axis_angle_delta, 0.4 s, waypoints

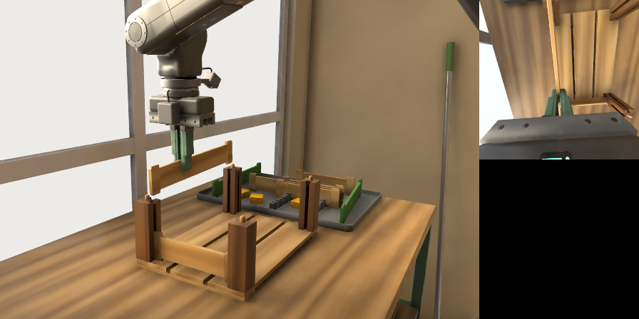R 613 301 159, 2 -3 -100, -79 -62 0, 5. Base. Camera -106 479 331, 91 -36 -22, -37 -93 2

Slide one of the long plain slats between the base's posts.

position: -0.1 0.1 -4.7; rotation: 0.86 0.52 -0.03 1.9; gripper: 0.0
base: 0.0 0.0 0.0
